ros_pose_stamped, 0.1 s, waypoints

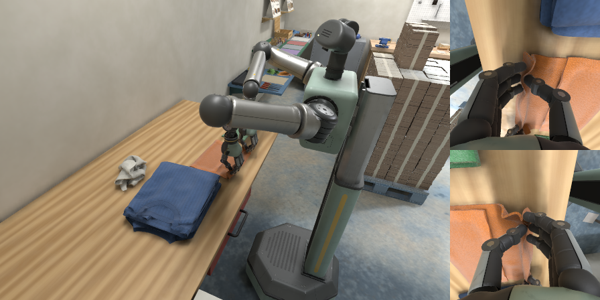R 371 -25 905, -8 -1 -100, -100 3 8, 2, tips 0 -6 142, 23 6 145, 0 14 147, -23 8 145. L 381 174 904, -8 0 -100, 100 -4 -8, 3, tips 0 7 141, 23 -7 144, 0 -13 146, -23 -8 145. Base. Camera 78 1070 1635, 30 -78 -55, -93 -38 3
right_pose: {position: {x: 0.3708, y: -0.0253, z: 0.9049}, orientation: {x: 0.697, y: -0.716, z: -0.023, w: 0.030}}
right_gripper: {position: 0.0021}
right_thumb: {thumb_x: 0.0000, thumb_y: -0.0055, thumb_z: 0.1423}
right_index: {index_x: 0.0230, index_y: 0.0061, index_z: 0.1446}
right_middle: {middle_x: 0.0000, middle_y: 0.0142, middle_z: 0.1470}
right_ring: {ring_x: -0.0230, ring_y: 0.0081, ring_z: 0.1448}
left_pose: {position: {x: 0.3808, y: 0.1743, z: 0.9039}, orientation: {x: -0.720, y: -0.693, z: 0.029, w: 0.028}}
left_gripper: {position: 0.0027}
left_thumb: {thumb_x: 0.0000, thumb_y: 0.0073, thumb_z: 0.1414}
left_index: {index_x: 0.0230, index_y: -0.0070, index_z: 0.1444}
left_middle: {middle_x: 0.0000, middle_y: -0.0132, middle_z: 0.1456}
left_ring: {ring_x: -0.0230, ring_y: -0.0081, ring_z: 0.1450}
base: {forward: 0.0000, left: 0.0000, turn_left: 0.000}

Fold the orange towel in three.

right_pose: {position: {x: 0.3827, y: -0.0257, z: 0.9196}, orientation: {x: 0.698, y: -0.716, z: -0.013, w: 0.017}}
right_gripper: {position: 0.0000}
right_thumb: {thumb_x: 0.0000, thumb_y: 0.0009, thumb_z: 0.1393}
right_index: {index_x: 0.0230, index_y: 0.0054, index_z: 0.1440}
right_middle: {middle_x: 0.0000, middle_y: 0.0057, middle_z: 0.1445}
right_ring: {ring_x: -0.0230, ring_y: 0.0066, ring_z: 0.1441}
left_pose: {position: {x: 0.3930, y: 0.1735, z: 0.9188}, orientation: {x: -0.720, y: -0.693, z: 0.019, w: 0.019}}
left_gripper: {position: 0.0000}
left_thumb: {thumb_x: 0.0000, thumb_y: 0.0013, thumb_z: 0.1394}
left_index: {index_x: 0.0230, index_y: -0.0070, index_z: 0.1439}
left_middle: {middle_x: 0.0000, middle_y: -0.0074, middle_z: 0.1437}
left_ring: {ring_x: -0.0230, ring_y: -0.0067, ring_z: 0.1447}
base: {forward: -0.0008, left: 0.0000, turn_left: 0.000}
